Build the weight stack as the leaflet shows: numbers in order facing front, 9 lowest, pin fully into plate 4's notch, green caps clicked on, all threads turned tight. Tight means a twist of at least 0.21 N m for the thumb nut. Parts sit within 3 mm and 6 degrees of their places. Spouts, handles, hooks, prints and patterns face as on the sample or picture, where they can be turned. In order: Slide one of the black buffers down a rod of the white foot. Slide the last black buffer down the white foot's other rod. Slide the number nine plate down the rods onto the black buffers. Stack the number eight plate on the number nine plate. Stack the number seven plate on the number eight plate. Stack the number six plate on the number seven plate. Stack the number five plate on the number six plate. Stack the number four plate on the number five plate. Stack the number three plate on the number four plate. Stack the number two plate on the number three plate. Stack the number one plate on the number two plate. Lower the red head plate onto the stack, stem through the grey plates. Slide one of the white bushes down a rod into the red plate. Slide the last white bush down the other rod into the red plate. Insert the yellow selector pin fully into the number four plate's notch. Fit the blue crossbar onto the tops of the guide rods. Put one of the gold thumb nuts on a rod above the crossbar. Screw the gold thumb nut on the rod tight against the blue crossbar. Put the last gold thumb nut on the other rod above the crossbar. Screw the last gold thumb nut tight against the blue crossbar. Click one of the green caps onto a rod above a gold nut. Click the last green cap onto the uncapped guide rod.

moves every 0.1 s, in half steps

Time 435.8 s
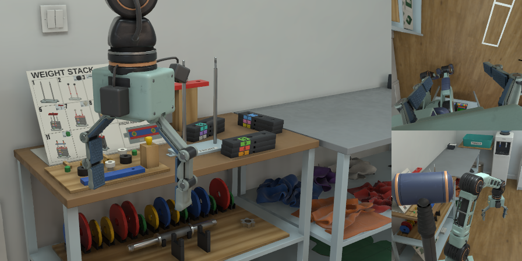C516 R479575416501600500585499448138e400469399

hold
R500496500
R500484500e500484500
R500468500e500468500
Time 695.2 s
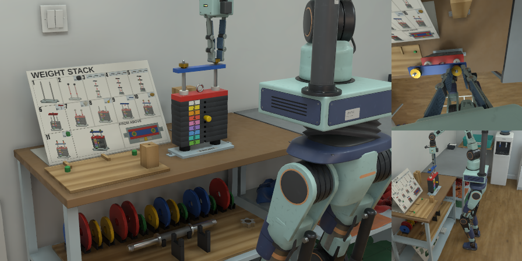C516 R517555653499600500576500565027e577441604

R501504501500592500500
R500504503500604500500
R500504503500606500500
R500504503500608500500
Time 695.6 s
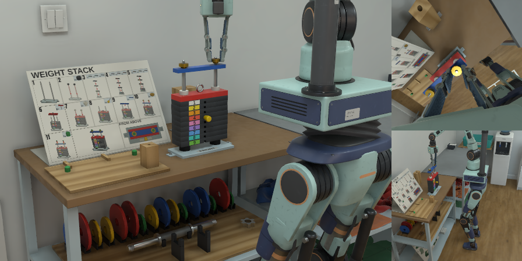C516 R517555653499600501600501498027e574440602

R501504501500608500500
R501504501500608500500
R503504503500610500500
R503504503500610500500
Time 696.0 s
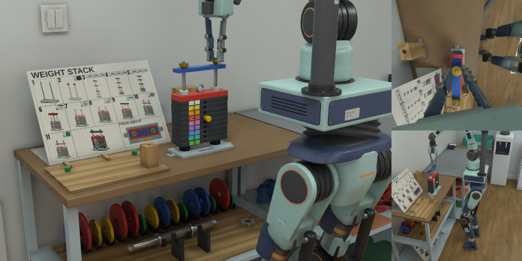C516 R517555653499600501568501427027e571440600

R503504503500608500500e497500500
R503504503500606500500
R503504503500608500500
R504504502500608500500
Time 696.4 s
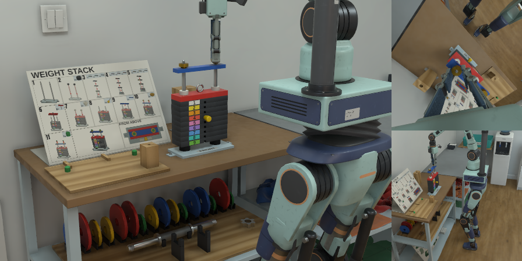C516 R517555653500600501495501400027e570440599

R504504502500600500500
R504504502500564500500
R503504500500524500500
hold
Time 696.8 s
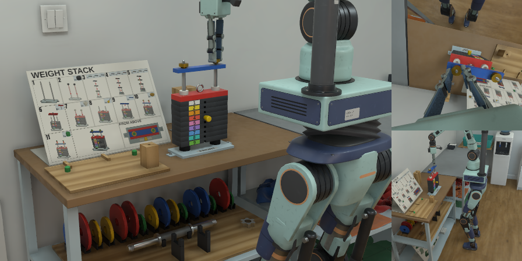C516 R517555653500600501449501414027e569440598

hold
R503502500499484499511
R501502501499464499500
R501502501500436500500
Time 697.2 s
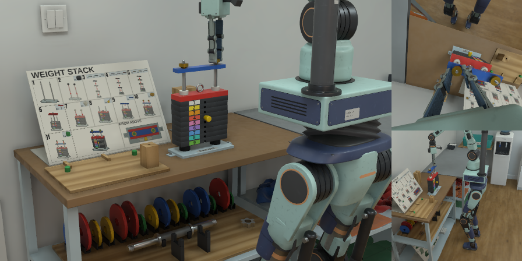C516 R517556653500600501460501408036e569440598

R500500500500410500500
R499498499500398500500
R500500500500396500500
R500500500500396500500
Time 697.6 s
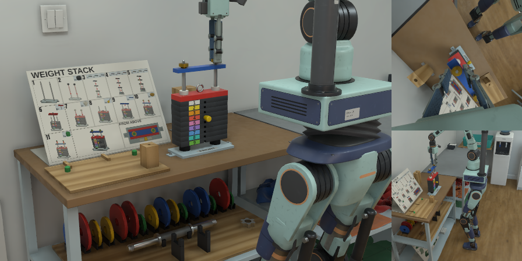C516 R517556653500600501532501405038e570440599

R500500500500396500500e515502510
R500500500500394500500
R501500501500394500500
R499500499499396501500
